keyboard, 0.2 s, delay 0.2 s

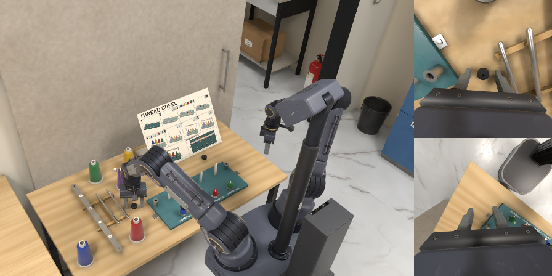R 363 1256 1445, 0 100 0, -20 0 -98, 44. L -229 1420 1206, 0 100 0, -99 0 -15, 55. Base. Camera 1436, 4 64 77, 100 -7 0

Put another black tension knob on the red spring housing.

L> x40
